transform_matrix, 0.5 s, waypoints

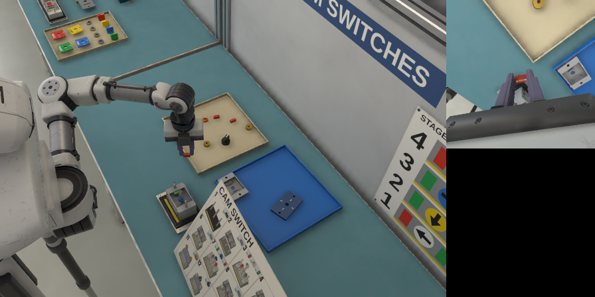R 584 175 112, 0 0 -100, 96 -29 0, 21. Base. Camera 402 -658 1153, 22 60 -77, 94 -34 0
matrix: 0.292 0.956 0.003 0.584 0.956 -0.292 0.002 0.175 0.003 0.003 -1.000 0.112; gripper: 0.021
base: 0.000 0.000 0.000

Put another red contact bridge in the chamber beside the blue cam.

matrix: -0.046 0.999 -0.003 0.541 0.999 0.045 -0.006 0.074 -0.006 -0.003 -1.000 0.140; gripper: 0.016
